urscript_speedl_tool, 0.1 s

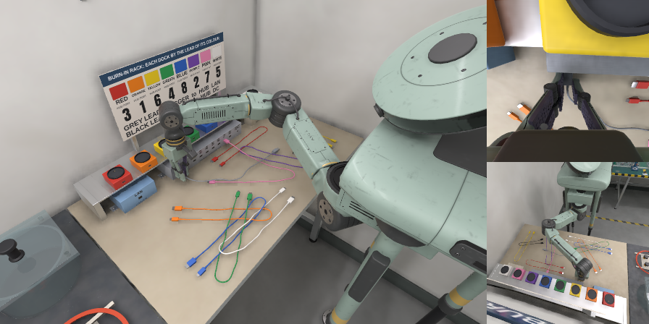R -224 694 707, 0 100 0, 62 0 79, 14. Base. Camera 1582, 0 67 74, 100 1 0

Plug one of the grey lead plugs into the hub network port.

speedl(in_tool([0.022, -0.004, 0.000, 0.00, 0.00, 0.00]), a=5)
rq_move(239)
set_base([0.000, 0.000, 0.00])
